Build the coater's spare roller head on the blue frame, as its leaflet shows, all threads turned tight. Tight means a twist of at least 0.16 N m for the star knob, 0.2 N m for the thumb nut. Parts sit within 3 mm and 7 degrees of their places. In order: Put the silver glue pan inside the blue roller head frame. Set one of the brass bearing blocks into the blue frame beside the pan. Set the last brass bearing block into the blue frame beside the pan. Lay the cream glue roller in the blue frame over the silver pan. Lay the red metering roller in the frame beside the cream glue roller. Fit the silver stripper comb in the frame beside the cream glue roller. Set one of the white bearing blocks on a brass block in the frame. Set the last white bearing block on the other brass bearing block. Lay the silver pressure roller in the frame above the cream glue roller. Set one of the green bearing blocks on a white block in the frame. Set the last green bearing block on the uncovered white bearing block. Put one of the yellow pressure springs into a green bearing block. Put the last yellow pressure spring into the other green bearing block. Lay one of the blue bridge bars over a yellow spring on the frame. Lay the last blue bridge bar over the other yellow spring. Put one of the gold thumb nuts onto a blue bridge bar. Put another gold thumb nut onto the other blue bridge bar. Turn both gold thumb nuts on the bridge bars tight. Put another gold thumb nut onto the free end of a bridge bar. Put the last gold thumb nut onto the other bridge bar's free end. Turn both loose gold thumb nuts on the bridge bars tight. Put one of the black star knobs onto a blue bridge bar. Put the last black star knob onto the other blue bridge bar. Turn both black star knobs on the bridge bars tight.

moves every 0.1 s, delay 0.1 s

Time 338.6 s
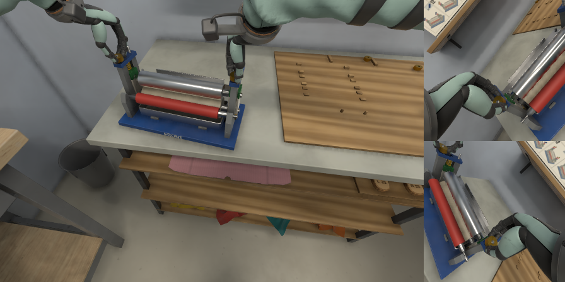C551 R508560340498600498497502600016t508525604i518552604m504556605e581518288 L442560360503600501453502412014t518476604i518449604m504449604e391540281 E500534

R503498501500553500500t511526490i499487495m500489496 L500498501500552500500t493481493m500503499
R504498500500548500500t514523491i499490496m500490496 L501498501501548500500t488484495m500501500
R504498499501539499500t516521493i498492497 L502498501501539500500t485486495i499511496
R504497499501527499500t517518494i498495498m500493497 L502498500500527500500t482487495
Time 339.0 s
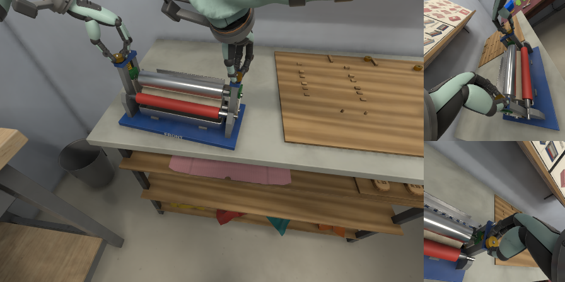C551 R508560341498600500565502576014t503526603i520550604m503555605e562506286 L442560360503600499406503466011t526473603i518448604m503451603e401543288 E500534

R502498499500513500500t517516495i498494498 L501498500500513500500t482488496i499510497
Rt515515496i498493498m500496499 Lt490488496i500506498
Rt514514497m500498500 Lt490489497m500501500
R500499501 Lt490488497i500507498m500503499
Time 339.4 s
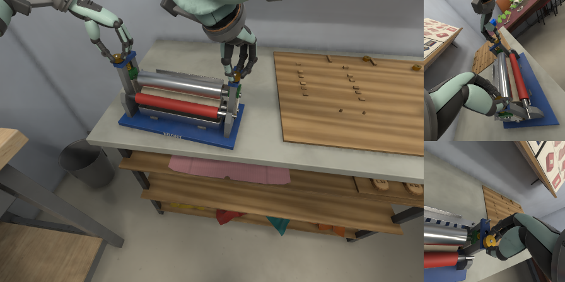C551 R508560341498600501577501564015t506525604i519554605m503553604e553504286 L442560360503600498402503482010t525472603i518450604m503450604e407542293 E500534

Rt508508499i499496499m500499500 Lt492490498i499506499m500502500
Rt501501500i500499500 Lt491497499i499500500m500497500
Rt500500499i501501500m500501499 Lt490507501i500493501m500491501
Rt501499500i500502500m500502500 Lt490511501i500490501m500489501
Rt502498500i500503500m500503500 Lt488511501i500490500
Rt502498500i500503500m500503500 Lt487509500i500495500
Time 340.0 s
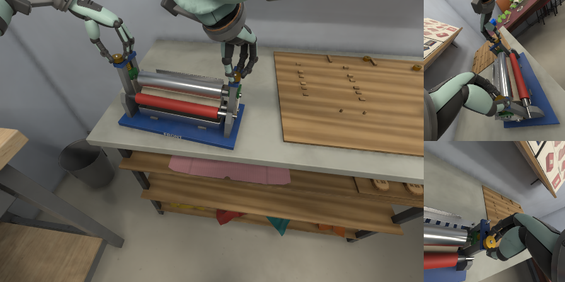C551 R508560341498600501577501564019t504523604i519555605m503554604e553504285 L442560360503600498402503482021t525477604i518444605m503443605e408541293 E500534

Rt505494500i500505500m500506500 Lt490504500
Rt508495500i499504500 Lt496500500
Rt508496500m501504501 Lt500498500
Rt505499501
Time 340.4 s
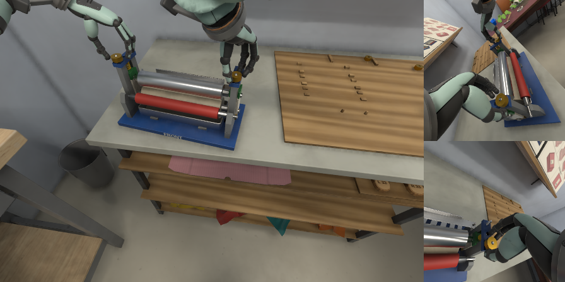C551 R508560341498600500577501564029t508518604i519559605m503559604e554503284 L442560360503600498402503482034t511485604i517439605m503439605e408541292 E500534

hold
Rt500501500
Rt500501500
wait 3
R501498499500490500500 L501498498500490500500
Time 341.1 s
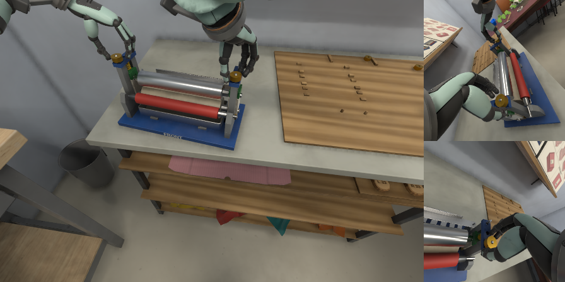C551 R508560341498600500577501564031t513517604i518561605m504561605e554503284 L442560360503600498402503482032t513483604i517439605m503439605e408541292 E500534

R501497498500479500500 L501497498500479500500
R501496497500465501500 L501496497500466500500
R501496497500454501500 L501495497500454500500
R502497497500449500500 L502496497501449500500
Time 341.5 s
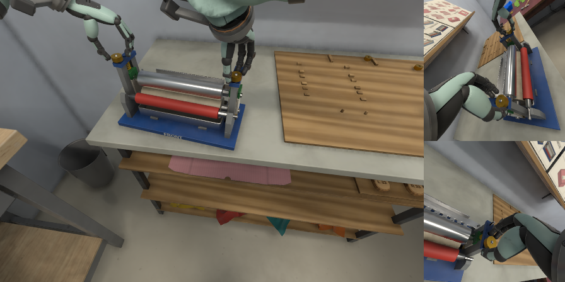C551 R508560340498600499553502585031t513518605i518561605m504561605e564506285 L442559360503600499412502453032t513483604i517439605m503439605e399543287 E500534

R503498498500448500500 L502498498501448500500
R503500499500448501500 L502499499500448499500
R502501499500450501500 L502500499500450499500
R502501499500458501500 L501500499500458500500
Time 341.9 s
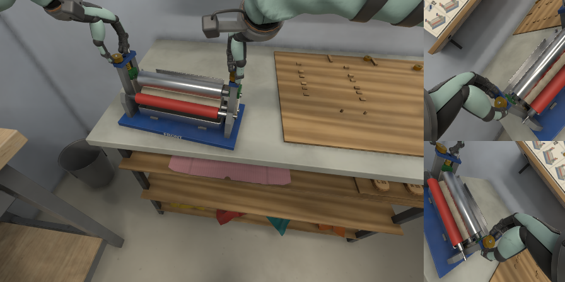C551 R508559340500600498478502598031t513518605i518561605m504561605e583519287 L442559360502600501471502404032t513483604i517439605m503439605e391538281 E500534

R501501499500469501500 L501500499500469500500
R500500499500482501500 L500499499501483500500
R500499499
L500498498500499500500
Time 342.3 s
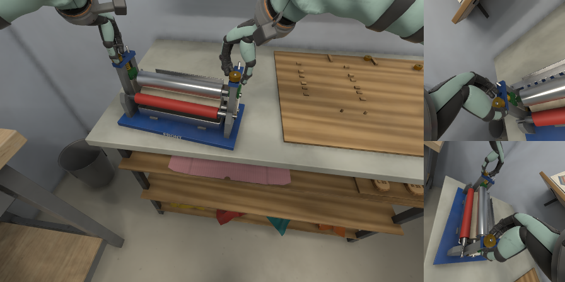C551 R509560340499600498435501576031t513518605i518561605m504561605e588529287 L442559360501600503518503402032t513483604i517439605m503439605e394533282 E500534

hold
hold
Rt500503500i500497500m500497500 Lt500498500i500502500m500503500
Rt500505500i500495500m500495500 Lt500496500i500505500m500505500
Rt500505500 Lm500505500
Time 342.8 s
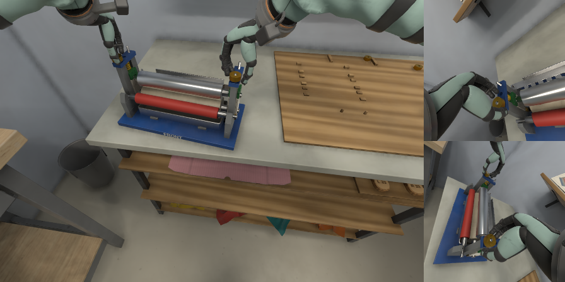C551 R509560340499600498435501576030t513518605i518560605m504561605e588529287 L442559360501600503519503402031t513483604i517439605m503439605e394532283 E500534

Rt500505500i500499500m500495500 Lt500496500i500505500m500505500
Rt500504500m500496500 Lt500499500i500505500m500505500
Rt500503499i500496499m500499500 Lt500495499i500503499m500502499
Rt501511496i499490497m500497498 Lt501484496i500508497m500504498
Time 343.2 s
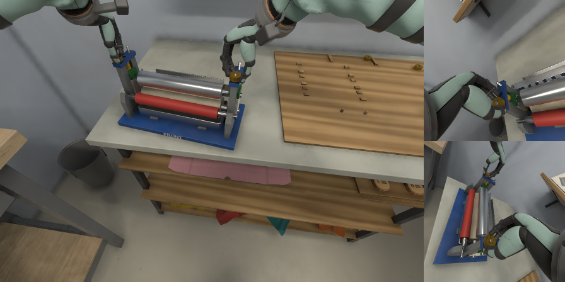C551 R509560340499600498435501576021t513524605i518558606m504555605e588529287 L442559360501600503519503402022t513480604i517445605m503445605e395532283 E500534

Rt502518493i499485495m500495497 Lt502476492i500513495m501506497
Rt502518494m500494498 Lt502480494i500509497m501504498
Ri499485496m500494498 Lt502479492i499509497m501506498
R500498499500504499500t501517494 L500498500500504500500t502476491i499510496m500507497
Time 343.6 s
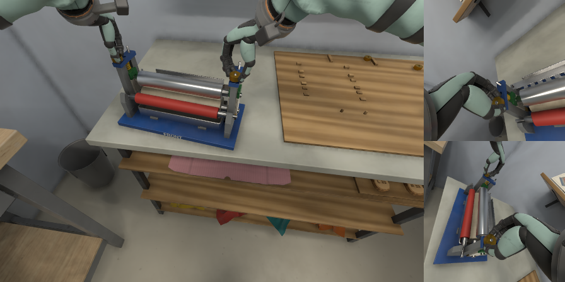C551 R509560340499600498435501576017t513526603i518557605m504554604e588529287 L442560360501600503519503402015t513476604i518450604m504447604e394532283 E500534

R500498499499523499500 L500499500500523500500t502475490i499511496
R500499499499542500500 L499499499500542500500t502472488i499514494m500510496
R500499499500550500500t503520493i500484495m500494498 L498498499500550500500
R501498499500552500500t506518493i499486495 L499498500500552500500t498475490i500516494m501509497
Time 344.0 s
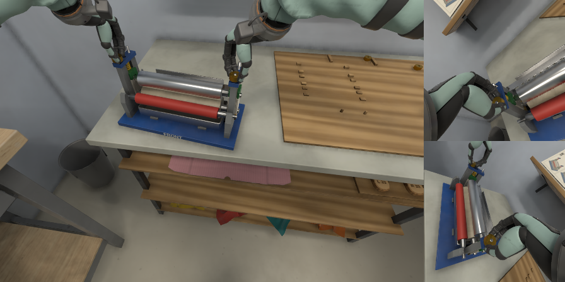C551 R509560340499600497463502593016t509526603i518555605m503554605e585523287 L442560360502600502486502401014t517475604i517449604m503448604e391536281 E500534

R501498499501552499500t510520492i499485494m500493497 L500498500500553499500t493477491
R501498500501551499500t512521492i498484494 L498498501501551499500t491481493i501511496m501506498
R499497499500543500500t513519493m501497499 L497498501501542499500t493485495i499508498m500505499
R497497500500531500500t509519494i498484495m501497500 L496498502500531500500t492493498i499502500m500503500
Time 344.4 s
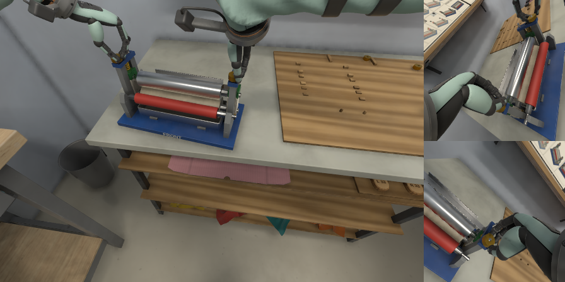C551 R509560340498600499539502592009t506530602i519554605m503549603e568509287 L442560359503600499420502440002t523468602i518456603m504451603e394543285 E500534

R497498501500517499500t509516494 L496499502500518500500t491497499i499501500
R496498501500506499500t509513496i499487496 L496499502t489501501i499500500m500501500
Rt509507499i500491498m500501501 Lt489502501
Rt509504500i500493498m499502501 Lt489504502i500499501
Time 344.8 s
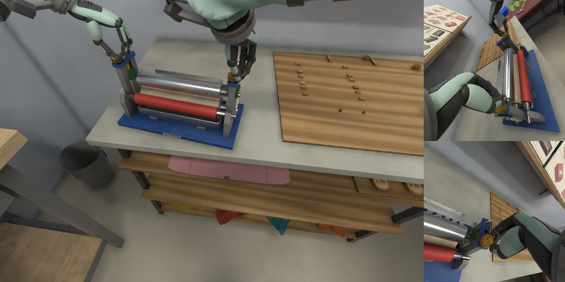C551 R509560341498600500565501576004t504533601i517552605m504546603e559505286 L442559360503600499406503466000t525464601i517455604m504452604e401543290 E500534

Rt509503500i500494498m499503501 Lt491505502
Rt509499501i500498499m499505501 Lt491508503i501496501m500497501
Rt509492502i500504500m500509502 Lt491514503i501490501m500491501
Rt509488502i500508500m500511501 Lt491517503i500487501m500488501
